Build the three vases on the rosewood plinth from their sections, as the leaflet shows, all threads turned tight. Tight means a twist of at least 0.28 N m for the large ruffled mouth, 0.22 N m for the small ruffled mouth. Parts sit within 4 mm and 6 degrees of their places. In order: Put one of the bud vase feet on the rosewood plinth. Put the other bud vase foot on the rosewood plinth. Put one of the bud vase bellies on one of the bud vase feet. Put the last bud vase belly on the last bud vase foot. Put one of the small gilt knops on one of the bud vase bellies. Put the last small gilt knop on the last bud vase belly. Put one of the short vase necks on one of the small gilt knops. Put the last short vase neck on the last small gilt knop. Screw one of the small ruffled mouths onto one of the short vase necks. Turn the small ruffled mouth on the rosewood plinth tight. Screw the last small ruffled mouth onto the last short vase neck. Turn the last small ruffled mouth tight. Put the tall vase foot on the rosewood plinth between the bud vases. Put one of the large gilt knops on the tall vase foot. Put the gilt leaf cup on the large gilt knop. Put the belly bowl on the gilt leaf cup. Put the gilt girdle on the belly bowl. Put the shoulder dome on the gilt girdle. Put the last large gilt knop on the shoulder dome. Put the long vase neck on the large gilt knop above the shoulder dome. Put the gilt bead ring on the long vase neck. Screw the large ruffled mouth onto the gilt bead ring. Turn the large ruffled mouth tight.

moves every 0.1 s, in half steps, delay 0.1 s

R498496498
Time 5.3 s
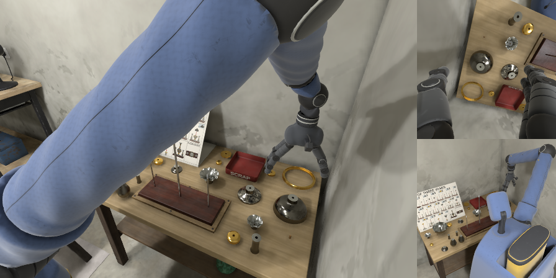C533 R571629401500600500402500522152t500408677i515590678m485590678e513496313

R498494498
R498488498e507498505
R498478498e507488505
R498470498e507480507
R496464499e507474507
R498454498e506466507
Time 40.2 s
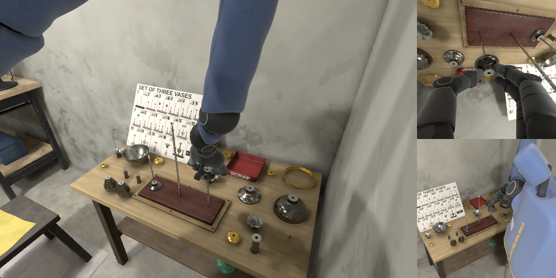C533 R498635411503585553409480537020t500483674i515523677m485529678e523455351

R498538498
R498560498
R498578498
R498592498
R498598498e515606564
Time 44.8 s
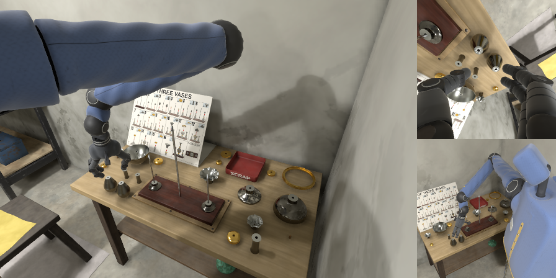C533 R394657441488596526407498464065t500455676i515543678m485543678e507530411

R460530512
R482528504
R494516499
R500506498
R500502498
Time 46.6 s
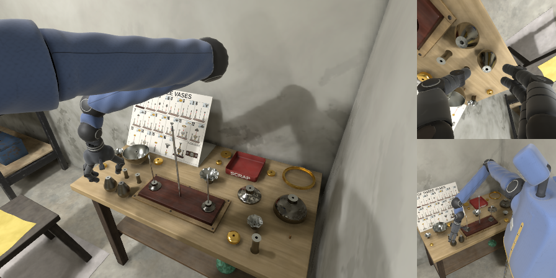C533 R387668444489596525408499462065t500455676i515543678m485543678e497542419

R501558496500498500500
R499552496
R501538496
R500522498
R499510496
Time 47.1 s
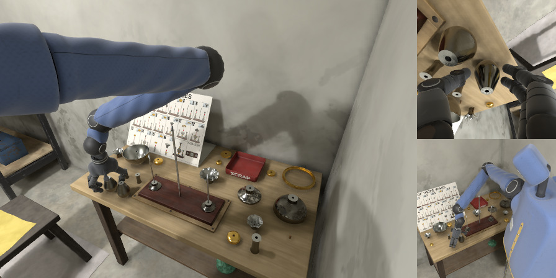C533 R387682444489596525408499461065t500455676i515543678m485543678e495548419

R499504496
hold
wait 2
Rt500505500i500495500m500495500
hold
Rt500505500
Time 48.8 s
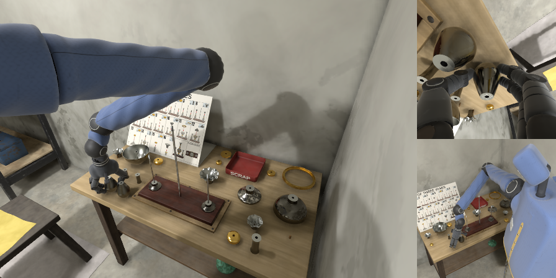C533 R387684444488596525408499461048t500463676i515532678m485537678e495548419

Ri500490497m500490498
hold
Ri500491498
hold
R499490496
R499480496
R500466498
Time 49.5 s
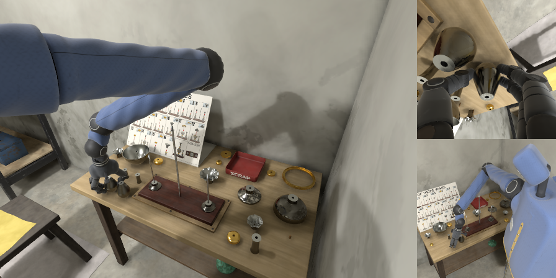C533 R387683444488596525408499461046t500465676i515531678m485536678e495548419

R500452498
R506434499500504500500
R516416499500510500500
R528404498500518500500
R543400499500526500500
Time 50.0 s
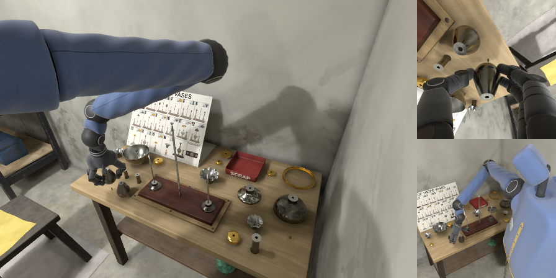C533 R388669444489596526407499464046t500465676i515531678m485536678e498541418

R551400500498530500500
R555400501498532500500
R559402500500532500500
R565408499500532498500
R574416501500532498500
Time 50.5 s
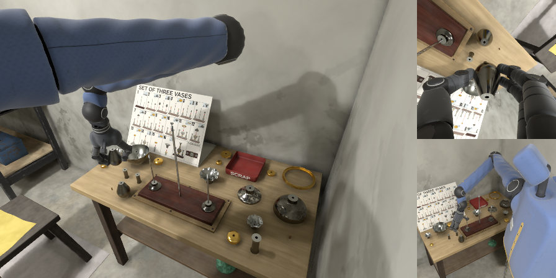C533 R402644444494596528401497489046t500465676i515531678m485536678e508526410

R584428501500532500500
R592446501500530500500e549434431
R592466501498526500500e545440430
R584482501500518500500e541446430
R569494500500510498500
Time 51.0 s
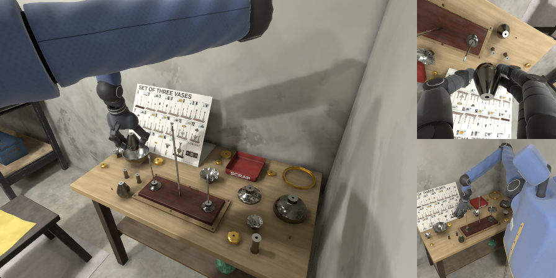C533 R425628445502596528401497516046t500465676i515531678m485536678e520509394

R553498499
R533498499500502500500
R518498498
hold
hold
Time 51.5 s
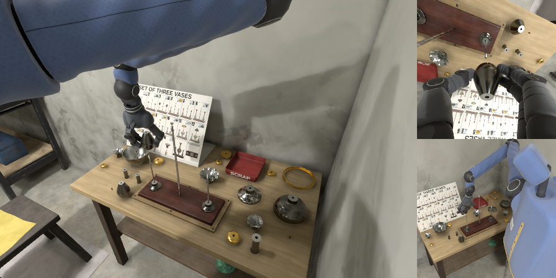C533 R437628446503596528402497521046t500465676i515531678m485536678e525501384

R499496496
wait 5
R498496498
hold
hold
hold
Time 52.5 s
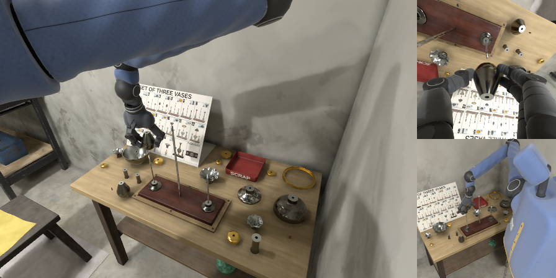C533 R437628446503596528402497521046t500465676i515531678m485536678e525501384

R494502483
R492508473
R492512473
R496512482
R498512490500500498500
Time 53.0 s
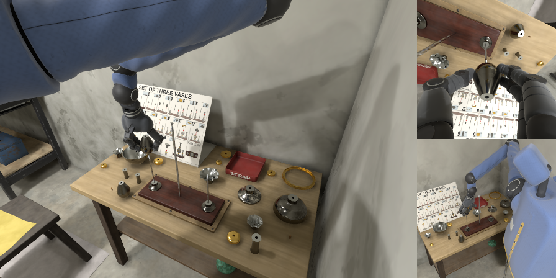C533 R436630442503596528402497521046t500465676i515531678m485536678e525501384

R499510494
R499508496
R500506498
R499504496
R499504496
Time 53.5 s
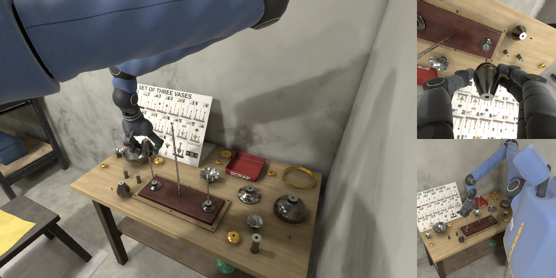C533 R436634441504596527402498521046t500465676i515531678m485536678e524502386

R499502496
hold
hold
hold
R497512496
R497530496
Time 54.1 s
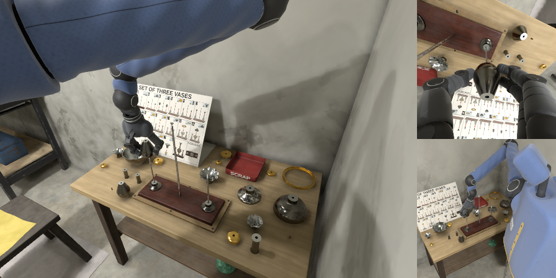C533 R436635441504596528402498521046t500465676i515531678m485536678e524503387

R500550498
R500564498
R499578496
R499586496
R499580494
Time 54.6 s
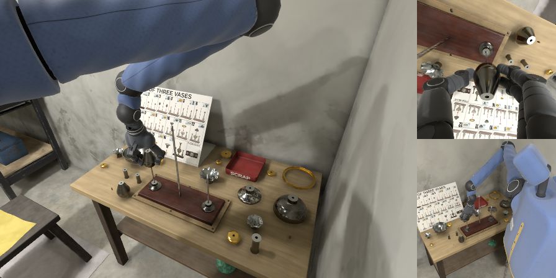C533 R436650441504596527402499521046t500465676i515531678m485536678e521508392

R499570494
R499556496
R499544496
R499528496
R499516496
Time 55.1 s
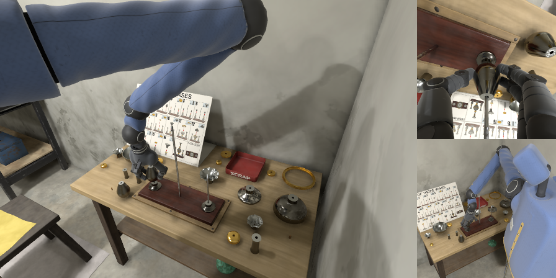C533 R436668441504596527402498521046t500465676i515531678m485536678e517516399

R499508496
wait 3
Rt500506499i500496499m500495499
Rt500499500i500499500m500499500
Rt500499500i500502500m500502500
Rt500498500i500503500m500503500
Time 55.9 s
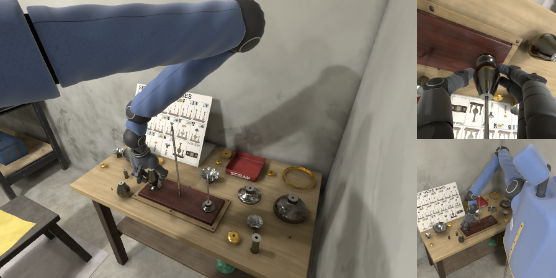C533 R436671441504596528402498521048t500463676i515531678m485537678e516517400

Rt500497500i500504500m500504500
Rt500493500i500509500m500506500
Rt500494500i500509500m500504500
Rm500502500
Rt500499500
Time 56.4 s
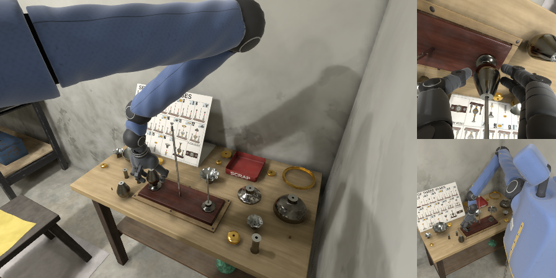C533 R436671441504596527402498521061t500457676i515539678m485542678e517517400

hold
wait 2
R494488479t500499500i500501500m500501500
R490478461500498500500
R481468449500488500500
R475462450500476500500
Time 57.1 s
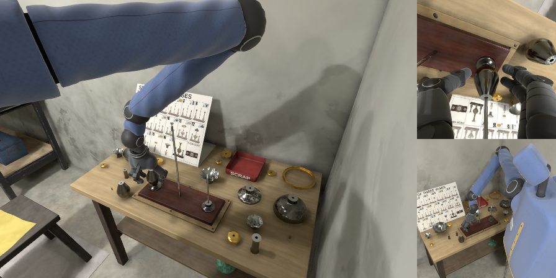C533 R435669437504596527402498520064t500456676i515543678m485543678e517516399

R470460461500468500500
R465460477500464500500
R460462492500462500500e509490486
R458462503500462500500e509496486
R455466507500462500500e503500495
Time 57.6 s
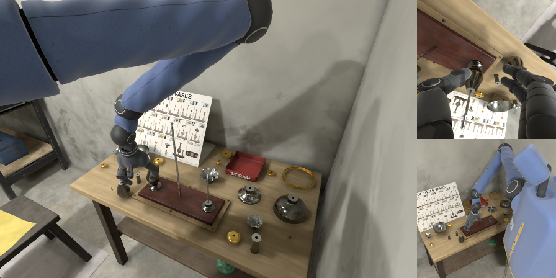C533 R427660429496596528400499492065t500455676i515543678m485543678e519512396

R451472510500462500500
R447480511500462500500
R446488513500462500500
R446502513500462500500
R449514512500464500500
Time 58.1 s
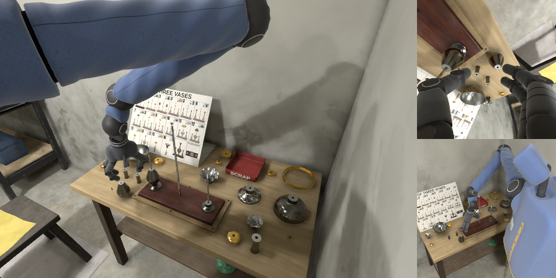C533 R414654432487596525409499458065t500455676i515543678m485543678e518514398

R458530506500472500500
R472540504500482500500
R485534499
R498522498
R499510496
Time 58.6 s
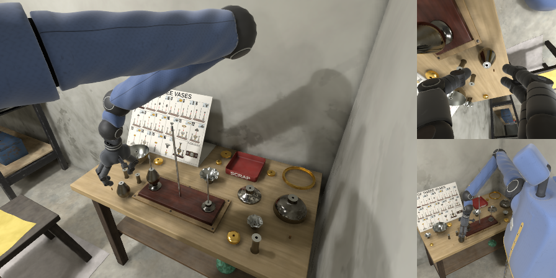C533 R404662435483596521421499439065t500455676i515543678m485543678e513522405

R499502496
R500498498500498500500
hold
R500498498
hold
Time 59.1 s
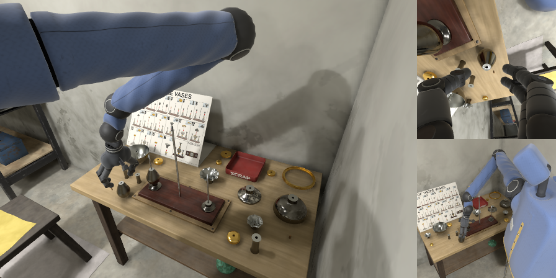C533 R404664435482596521421499439065t500455676i515543678m485543678e513523405

hold
hold
R500514498
R500534498
R500550498
R500554498
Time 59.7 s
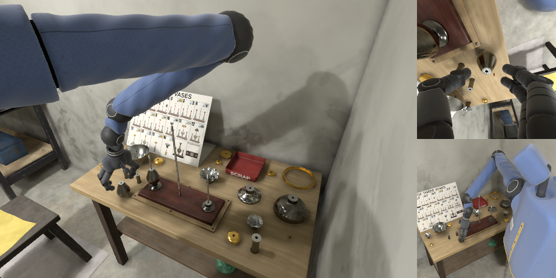C533 R404669435482596521421499438065t500455676i515543678m485543678e512525406

R499556496502500502500
R500552498
R499538496
R500524498
R502510498
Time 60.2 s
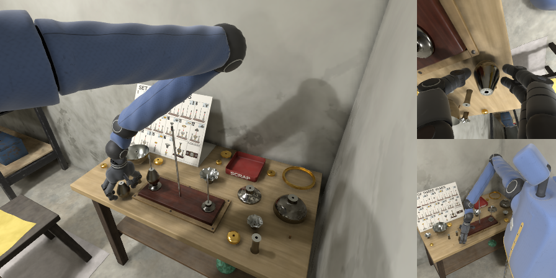C533 R404682435482596521421499438065t500455676i515543678m485543678e508532409

R502502498
R499498496
hold
hold
R500498498
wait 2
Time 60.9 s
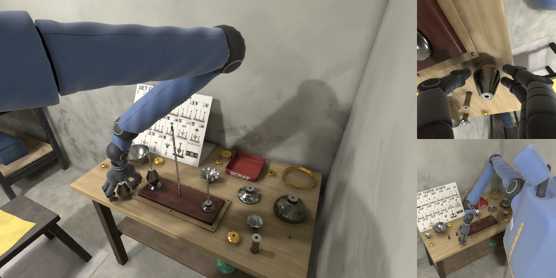C533 R404684435482596521421499438065t500455676i515543678m485543678e508533410

Rt500504500i500496500m500496500
Rt500505500i500495500m500495500
Rt500505500
Rt500505500i500495500m500495500
Rt500505500i500495500m500496500
Rt500505500m500496500
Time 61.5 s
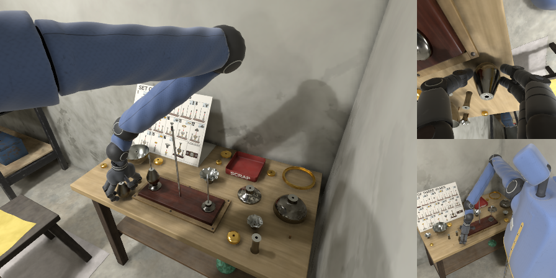C533 R404684435482596521421499438053t500461677i515537678m485538678e508533410

Rt500499500i500495500m500501500
Rt500499500i500496500
Ri500495500
Rt500505499i500499500m500498500
Rt500509498i500497499m500494499
Rt500514497i500494498m500491498
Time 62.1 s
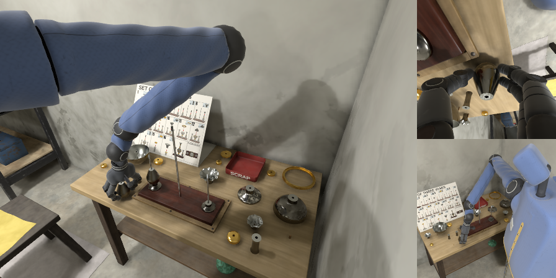C533 R404684435482596521421499438050t500463676i515532678m485537678e508533410

Ri500492498m500491498
Ri500491498m500490498
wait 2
R500486498
R500472498
R500456498
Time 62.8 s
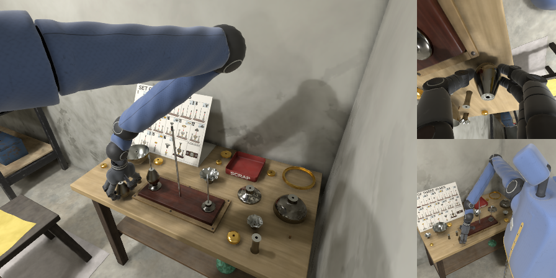C533 R404682435482596521421499438047t500465676i515532678m485537678e508533409

R504444497500502498500
R520432490500506498500
R543426479500512500500
R567432468500518502500
R585442458500524500500e549414431
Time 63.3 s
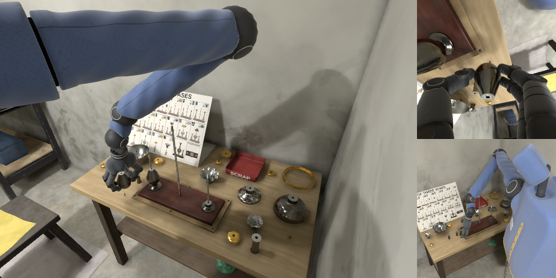C533 R411667432483596523417499444047t500465676i515532678m485537678e514522404

R590450453500528500500e544416428
R592452451498528500500e540414424
R592452449498530500500e537406421
R590450451500530502500e528408419
R590452449500530500500e524410418
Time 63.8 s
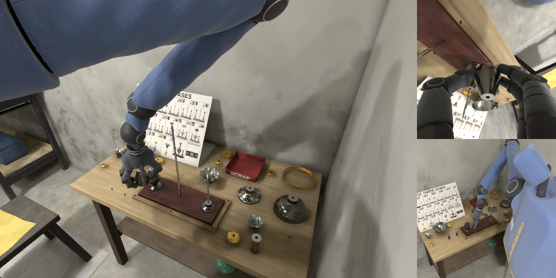C533 R435654420489596526406498467047t500465676i515532678m485537678e525499385

R592450449500530500500e519410412
R592450452500530500500e514410409
R594450458500528500500e508414409
R597452466498530500500e503418407
R599452474498530502500
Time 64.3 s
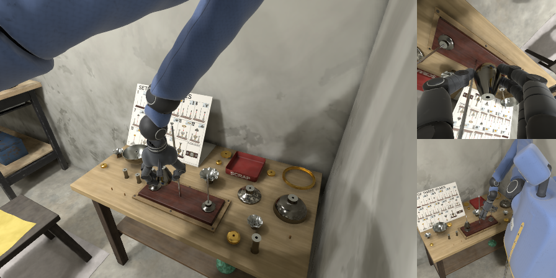C533 R460641408496596528400498494047t500465676i515532678m485537678e529475361

R602454487500528500500
R602456501500528500500
R593462518500524500500
R581470528500516500500
R568478531500510498500e498486480
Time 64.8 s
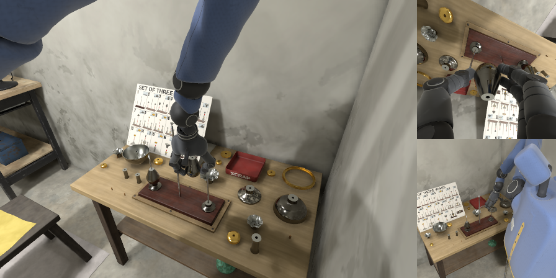C533 R486631408502596528402497518047t500465676i515532678m485537678e527457341

R551482528500506498500
R531488520
R517492511
R507494507
R502496502
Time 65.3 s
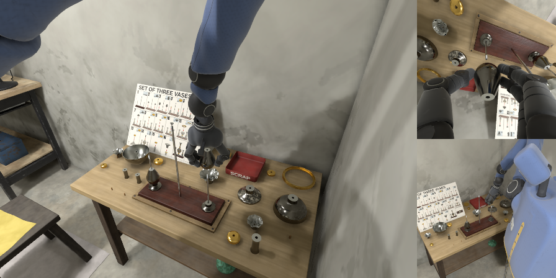C533 R497628414503596527402497521047t500465676i515532678m485537678e526453337

hold
hold
R498496500
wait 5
R498498500
hold
hold
hold
R495502487
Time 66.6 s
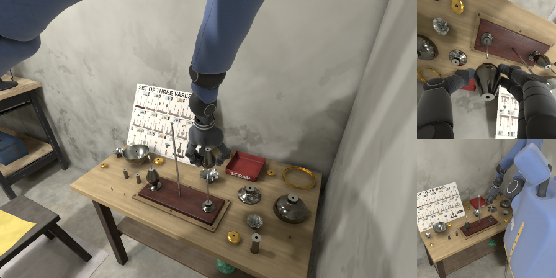C533 R497628414504596528402497521047t500465676i515532678m485537678e526453337

R493508475
R493512477
R495514485
R496514493
R498510498
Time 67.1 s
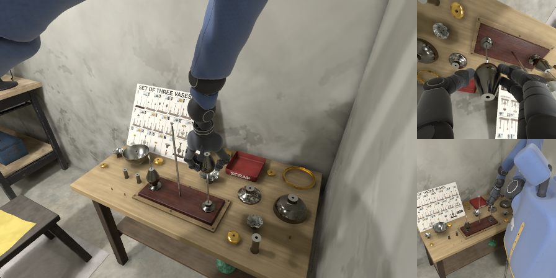C533 R496631410504596528402497521047t500465676i515532678m485537678e527455337

R498508500
R498506500
R498506498
R498506498
hold
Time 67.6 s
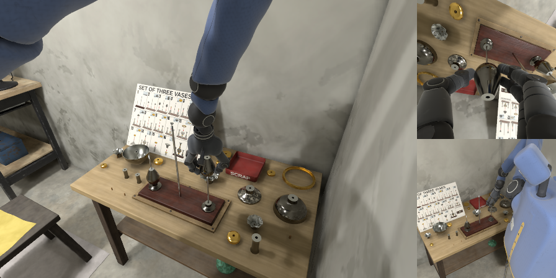C533 R497634410504596528402497521047t500465676i515532678m485537678e527457339

R498500498
R498498498
hold
hold
R498512498
R498530498
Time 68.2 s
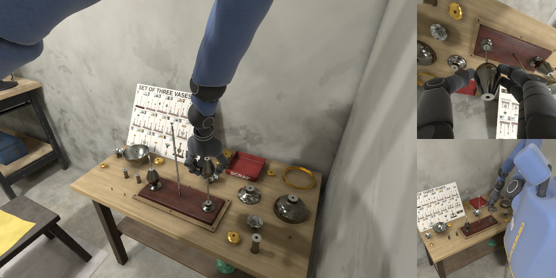C533 R496635410504596528402497521047t500465676i515532678m485537678e528457340

R498552500
R498564500e517560541
R500578500
R498584498500500500500
R497582496
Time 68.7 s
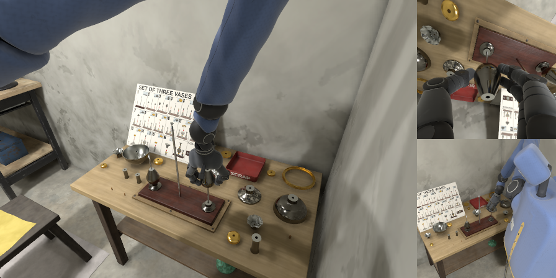C533 R497650410503596528402497521047t500465676i515532678m485537678e531469349

R497570496
R500556498e503552542
R498544498e503546532
R498528498
R500516498
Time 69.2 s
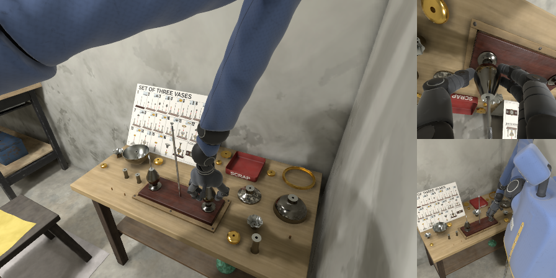C533 R496668410503596527402497521047t500465676i515532678m485537678e532484361

R500506498
R498502498
hold
hold
hold
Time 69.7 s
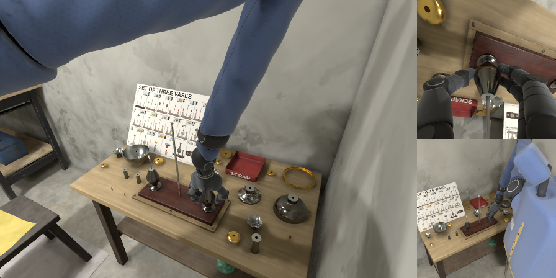C533 R496671410503596527402497521047t500465676i515532678m485537678e532486363

Rt500507499i500495499m500493499
Rt500492505i500506503m500507504
Rt500468506i500527505m500530505
Rt500450501i500549502m500543503
Rt500454496i500547498m500540497
Ri500533495
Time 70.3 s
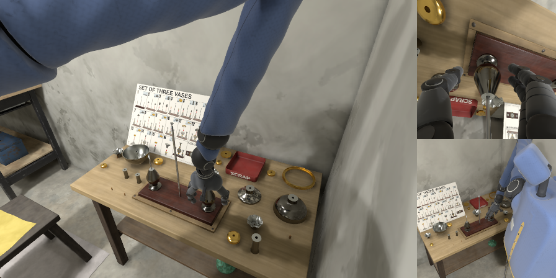C533 R496671410503596527402497521119t500427682i515567683m485570683e532486363

Ri500516496m500515496
Rt500498499
Rt500498499m500505499
R496494491t500507500i500492500m500490500
R493486475t500511500i500488500m500488500
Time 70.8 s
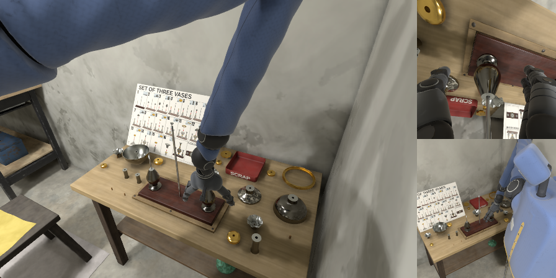C533 R496671410503596527402497521152t500410677i515590678m485590678e532486363

R478474462t500511499i500489499m500489499
R455464458t500509499i500490499m500490499
R429460474498500500500t500506500i500489500m500489500
R409464496496500501500t500506500i500488500m500488500e498506511
R397468517496502501500t500506500i500488500m500488500e497520525
